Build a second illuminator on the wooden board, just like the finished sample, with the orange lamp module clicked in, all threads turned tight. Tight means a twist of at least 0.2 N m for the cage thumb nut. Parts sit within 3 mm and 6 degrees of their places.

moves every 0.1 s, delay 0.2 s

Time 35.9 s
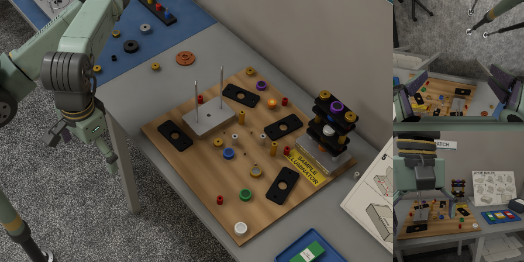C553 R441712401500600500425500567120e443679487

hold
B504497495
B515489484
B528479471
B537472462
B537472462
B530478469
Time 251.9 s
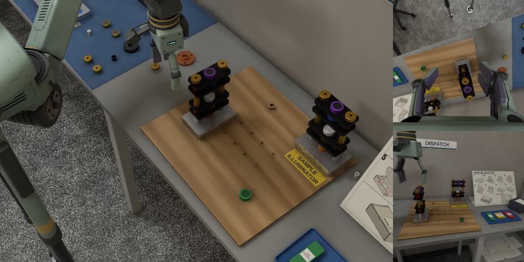C553 R480703451500600500465500594085e424672515

hold
hold
hold
hold
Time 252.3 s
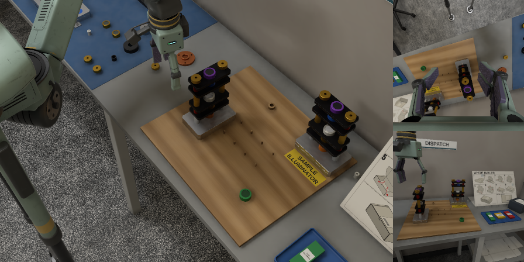C553 R480703451500600500465500594085e424672515

done
